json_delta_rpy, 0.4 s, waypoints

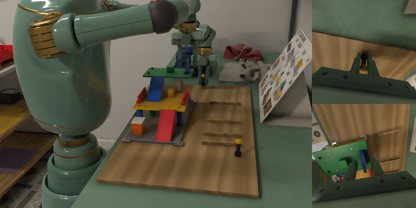R 446 93 989, 0 -1 -100, 100 -8 0, 40. L 502 316 839, -2 -19 -98, 99 -11 0, 19. Base. Camera 523 -1142 1338, -15 91 -38, 99 15 -4

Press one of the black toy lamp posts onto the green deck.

{"right": {"position": {"x": 15.8, "y": -35.6, "z": 41.8}, "rotation": {"roll": 0.0, "pitch": 0.0, "yaw": -2.6}}, "left": {"position": {"x": -37.1, "y": -33.8, "z": 67.8}, "rotation": {"roll": -0.2, "pitch": 0.0, "yaw": -6.9}, "grip": 0.00}}
